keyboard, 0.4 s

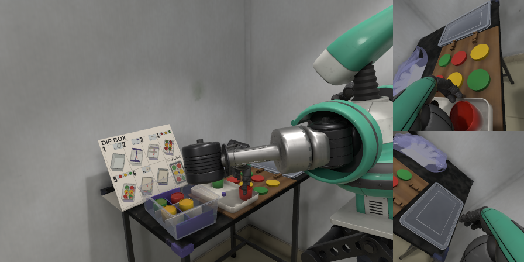R 560 342 1238, 0 100 1, -66 -1 75, 96, tips 15 -12 123, 21 106 124, 4 106 125, -13 107 122, -28 104 102. L 170 494 1012, 0 100 0, -25 0 -97, 63, tips 15 -8 124, 24 -86 125, 6 -86 125, -10 -40 66, -22 -39 60. Base. Camera 1341, -1 24 97, 100 5 0

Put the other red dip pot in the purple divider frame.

L> x22 thumb 0 -13 0 index 0 13 0 middle 0 13 0
